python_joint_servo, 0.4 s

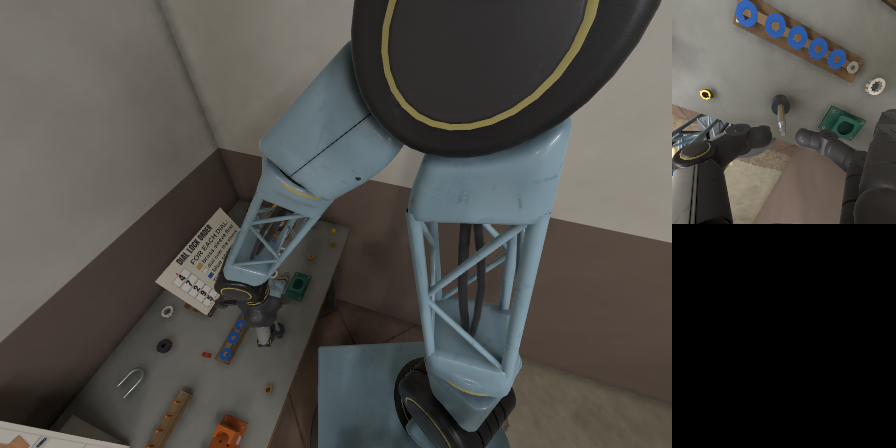R joints -34 16 30 138 -23 28 83, 273 365 123, 5 0 -100, 100 0 5, 27, tips 0 -26 158, 30 121 160, 0 24 160, -30 121 160. Torso joints 452. Base. Camera 18 200 820, 64 -3 -76, -4 -100 0
arm.servo_j([-0.588, 0.274, 0.531, 2.414, -0.398, 0.496, 1.454])
arm.gripper.move(0.027)
arm.move_thumb(0.000, -0.026, 0.158)
arm.move_index(0.030, 0.121, 0.160)
arm.move_middle(0.000, 0.024, 0.160)
arm.move_ring(-0.030, 0.121, 0.160)
torso.move(0.452)
base.move(0.000, 0.000, 0.000)

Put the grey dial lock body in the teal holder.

arm.servo_j([-0.687, 0.351, 0.427, 2.430, -0.517, 0.410, 1.603])
arm.gripper.move(0.015)
arm.move_thumb(0.000, -0.022, 0.157)
arm.move_index(0.030, 0.123, 0.158)
arm.move_middle(0.000, 0.018, 0.158)
arm.move_ring(-0.030, 0.123, 0.158)
